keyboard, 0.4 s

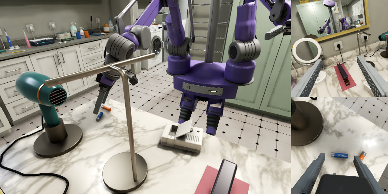R -187 325 551, -44 90 5, 12 0 99, 66. L 342 71 418, -76 7 -65, -64 14 76, 80. Camera 1205, -2 47 88, 100 4 0

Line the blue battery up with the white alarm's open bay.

R> f4 q1
